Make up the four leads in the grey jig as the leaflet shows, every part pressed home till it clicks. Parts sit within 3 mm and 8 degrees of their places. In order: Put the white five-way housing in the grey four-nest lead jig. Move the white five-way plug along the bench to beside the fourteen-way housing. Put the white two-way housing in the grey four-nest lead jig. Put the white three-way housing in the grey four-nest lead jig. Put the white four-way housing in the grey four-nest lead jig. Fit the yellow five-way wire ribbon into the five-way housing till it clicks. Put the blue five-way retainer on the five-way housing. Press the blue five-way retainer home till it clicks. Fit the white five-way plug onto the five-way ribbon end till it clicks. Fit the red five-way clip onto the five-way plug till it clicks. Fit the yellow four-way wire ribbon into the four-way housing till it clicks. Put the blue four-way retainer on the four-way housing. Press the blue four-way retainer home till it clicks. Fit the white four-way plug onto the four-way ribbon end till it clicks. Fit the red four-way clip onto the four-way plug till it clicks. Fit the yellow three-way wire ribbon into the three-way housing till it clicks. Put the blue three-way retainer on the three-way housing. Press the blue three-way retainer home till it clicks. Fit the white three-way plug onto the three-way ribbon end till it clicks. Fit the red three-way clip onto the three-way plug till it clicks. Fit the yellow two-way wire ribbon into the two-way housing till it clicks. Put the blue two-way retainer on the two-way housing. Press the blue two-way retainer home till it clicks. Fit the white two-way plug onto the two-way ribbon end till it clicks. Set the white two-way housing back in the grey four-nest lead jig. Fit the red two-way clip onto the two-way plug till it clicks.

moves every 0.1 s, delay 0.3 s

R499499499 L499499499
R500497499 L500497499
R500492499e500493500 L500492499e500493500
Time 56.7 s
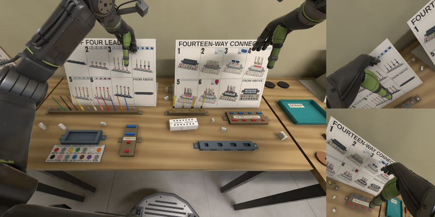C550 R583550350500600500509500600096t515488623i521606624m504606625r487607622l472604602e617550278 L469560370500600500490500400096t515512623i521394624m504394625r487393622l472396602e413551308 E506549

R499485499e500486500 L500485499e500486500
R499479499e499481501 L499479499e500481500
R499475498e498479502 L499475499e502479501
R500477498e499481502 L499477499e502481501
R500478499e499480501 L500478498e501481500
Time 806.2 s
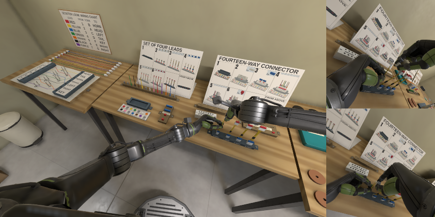C549 R571616341498599512546490588000t516536625i517555626m507545562r490543556l478542551e621550270 L569634343596506474474500404000t514460624i524449626m506445625r490458556l478458551e457611291 E506549

hold
hold
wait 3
L499499500497500501500
L499499500493500503500
L499498499489500505500
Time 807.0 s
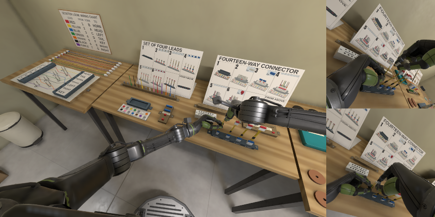C549 R571617341498599512546490588000t516537624i516555626m507545562r490543556l478542551e621550270 L569634343596506474474500404000t514460624i524449626m506445625r490457556l478458551e457611291 E506549

L499498499488500505500
L498498500490500504500
L498499499493500503500
hold
hold
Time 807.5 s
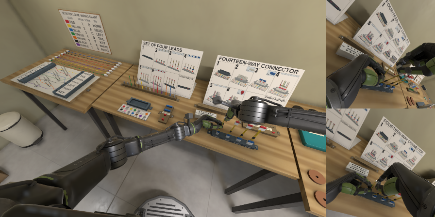C549 R571617341498599512546490588000t516537624i516555626m507545562r490543556l478542551e621550270 L569634343596508473474485405000t514460624i524449626m506445625r490457556l478458551e454608296 E506549

L499498499500500500500
hold
hold
hold
Lt502492497i498506497
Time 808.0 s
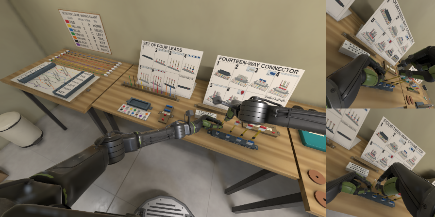C549 R571617341498599512546490588000t516537624i516555626m507545562r490543556l478542551e621550270 L569634343596509472475478406000t514460624i524449626m506445625r490457556l478458551e453605299 E506549

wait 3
Lt502492498i499505499m500503499
Lt502494498i500504499m500502499
Lt502496499i500504499r499500501l501500501
Lt501497499i499503498m500501499r499501502l501501502
Lt501497499i499503499m500501500r500501503l501501503
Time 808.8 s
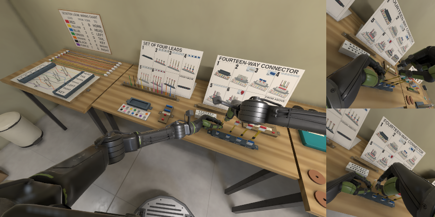C549 R571617341498599512546490588000t516537624i516555626m507545562r490543556l478542551e621550270 L569634343596509472475478406000t515460624i523449626m506445625r490457556l478458551e453605299 E506549

Lt501497499i499502499r500501503
L499499499t501497499r500501503l500501502
Lt501498499m500500499l500501502
Ll500500501
Lt500499500i500501500m500501500r500500499l500499500
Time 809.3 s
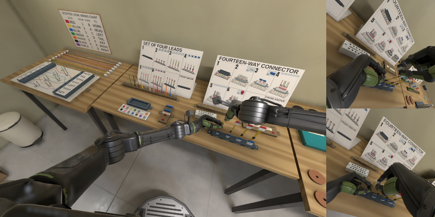C549 R571617341498599512546490588000t516537624i516555626m507545562r490543556l478542551e621550270 L569634343596509472475478406000t515461624i524449626m506445625r490458559l479460554e453605299 E506549

Lt500501500i500499500m500499501l500499499
Lt500503500i500496500m500497500
Lt500505500i501492501m500494500
Lt500508500i500486501m500492500r500500502l501501502
Lt500506500i500491499l501502503
Ll501501504
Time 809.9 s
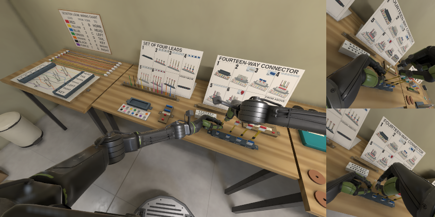C549 R571617341498599512546490588000t516537624i516555626m507545562r490543556l478542551e621550270 L569634343596509472475478406002t515463624i523448626m506444625r490459560l478459554e453605299 E506549

Li500499499r500500502
Lr500500502l500500502
Lr500500502
Lr500500502l500500501
Lr500500502
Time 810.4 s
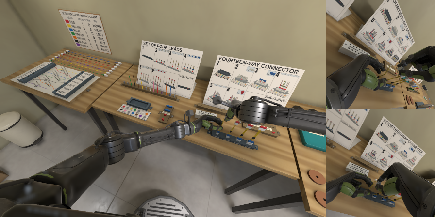C549 R571617341498599512546490588000t516537624i516555626m507545562r490543556l478542551e621550270 L569634343596509472475478406020t515470624i524436625m506436625r490459564l478461559e453605299 E506549

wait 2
L500495500497500501500
L501492501494500502500
L501490503493501502500
L500490503493501503500
L500491502494500503500
L500494501495500502500
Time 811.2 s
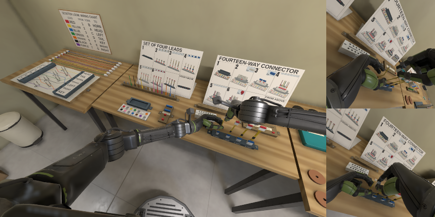C549 R571617341498599512546490588000t516537624i516555626m507545562r490543556l478542551e621550270 L570632344595509472475472407020t515471624i524436625m506436625r490459566l478461560e453600303 E506549

hold
L499497500
hold
hold
hold
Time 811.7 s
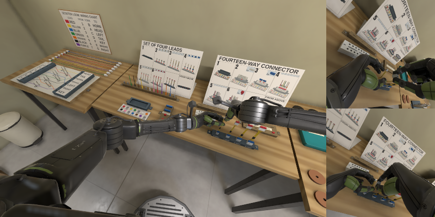C549 R571617341498599512546490588000t516537624i516555626m507545562r490543556l478542551e621550270 L570630345595510470476463410020t515471624i524436625m506436625r490459566l479461560e453594308 E506549

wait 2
Lt500495500i500504500m500505500
hold
Lt500495500i500504500m500505500
Lt500496500i500504500m500505500
Lt500496500i500504500m500505500
Lt500496500i500504500m500505500
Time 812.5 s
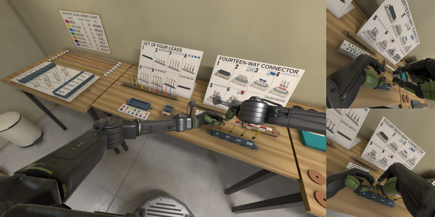C549 R571617341498599512546490588000t516537624i516555626m507545562r490543556l478542551e621550270 L570629345595510470476463410011t515466624i524440625m506441625r490459566l479461560e453594308 E506549

Lt500496500i500504500m500505500
Li500505500m500504500
Lt500498499i500501499m500501499
Lt501493497i499502498m500501498r500500499l500500498
Lt501490496i499502498m500502498r500500497l501500497
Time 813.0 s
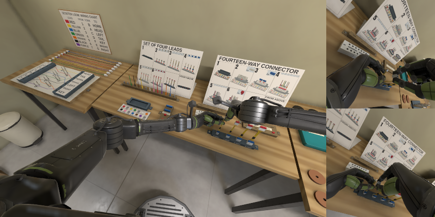C549 R571617341498599512546490588000t516537624i516555626m507545562r490543556l478542551e621550270 L570629345595510470476463410000t515462625i524445626m506448626r490459566l479461560e453594308 E506549

Lt501492497
Lt500493498i499504499m499503499r500500497l501499497
Lt500494498r500500497
Ll500500498
Lr500500497l500500498
hold
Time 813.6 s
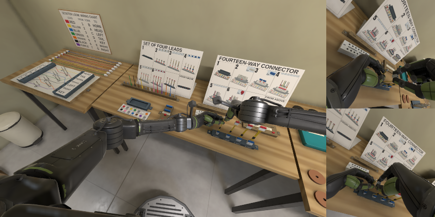C549 R571617341498599512546490588000t516537624i516555626m507545562r490543556l478542551e621550270 L570629345595510470476463410000t516460624i524445625m506448625r490459562l479460556e453594308 E506549

Lr500499497l500499498
Rt500509497 L499499498501500499500
L499499498504500498500
L499498498508500497500t499493498r500499498l500499499
L499498497512500495500
L498498497514500494500
L498498497514500494500
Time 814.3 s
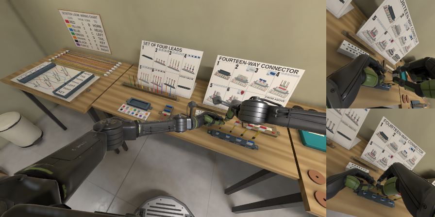C549 R571617341498599512546490588000t515537624i516555626m507545562r490543556l478542551e621550270 L570629345595509471475466409000t516460624i524445625m506448625r490459557l478459552e452596307 E506549

L498498497515500493500
L499498497515500493500
L498499497513499494500e510511486
L498499497511499495500
L498498498508500496500
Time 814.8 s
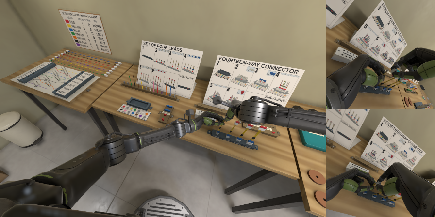C549 R571617341498599512546490588000t515537624i516555626m507545562r490543556l478542551e621550270 L570629344596507472473492404000t515460624i524445625m506448625r490458556l478459551e454607297 E506549

hold
hold
hold
L499499499503500498500
L499499499507500497500e507499500
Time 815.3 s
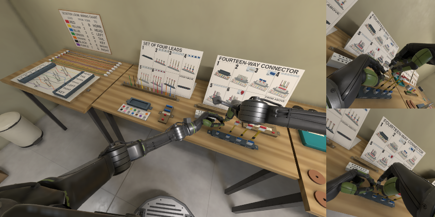C549 R571617341498599512546490588000t515537624i516555626m507545562r490543556l478542551e621550270 L569629343596505473473511404000t515460624i524445625m506448625r490458556l478459551e457611292 E506549

L499499498507500497500
L499498498506500498500
hold
L499498499501500499500
hold
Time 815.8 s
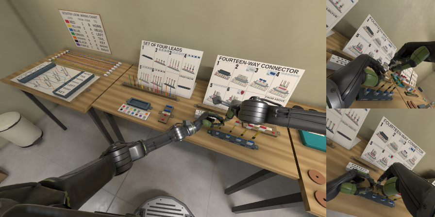C549 R571616341498599512546490588000t515537624i516555626m507545562r490543556l478542551e621550270 L569629343596503473473519406000t515460624i524445625m506448625r490458556l478459551e459611291 E506549

L499499499
Lt500494498r499499500
Lt500496498i499502499m501501499
Lt500497499m501501500r500500501l501500501
Lt499498500i500501500m500501500r500501502l501501502
Lm500501500r500501503
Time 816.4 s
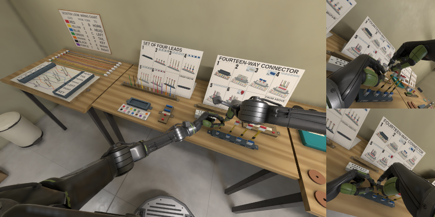C549 R571616341498599512546490588000t515537624i516555626m507545562r490543556l478542551e621550270 L569629343596503474474522406000t515460624i524445625m506448625r490458556l478459551e460611291 E506549

Lt500498499r500501503l500501502
Lt500498499r500501503l500501502
Lt500499499
Li500501500r500500502l501500502
Lt500499500r500500501
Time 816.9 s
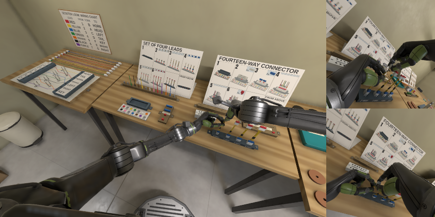C549 R571616341498599512546490588000t515537624i516555626m507545562r490543556l478542551e621550270 L569629343596503474474522406000t514461624i524445625m507447625r490459560l478460554e460611291 E506549

Rt502509497 Lt500499500i500500499m500501500r500500499l500500499
Lt500501500i500499500m500499500r500500499
Lt500503500i500496500m500496500
Lt500505500i500494501m500494500
Li500495500m500492500r500500502l500500502
Lt501503500r500501503
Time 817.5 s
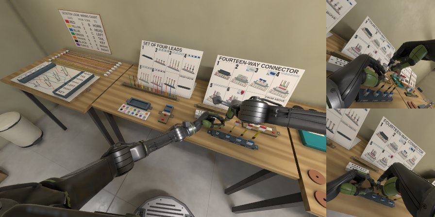C549 R571616341498599512546490588000t515537624i516555626m507545562r490543556l478542551e621550270 L569629343596503474474522406001t514462624i524445625m507447625r490459561l478460555e460611291 E506549

Lm500497500
Lr500500502l501500502
Lt500501500r500500502
Lr500500502
Ll500500502
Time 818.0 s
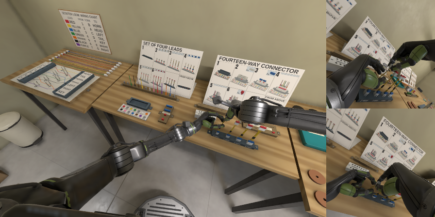C549 R571616341498599512546490588000t515537624i516555626m507545562r490543556l478542551e621550270 L569629343596503474474522406013t515467624i524439625m507438625r490460564l478460557e460611291 E506549

Lr500500501
L499498499499500500500
L499499500494500503500e493496507
L498500500488499506500
L498500499487499506500
L498499499489500504500
L498499499494500502500
L499499499498500501500
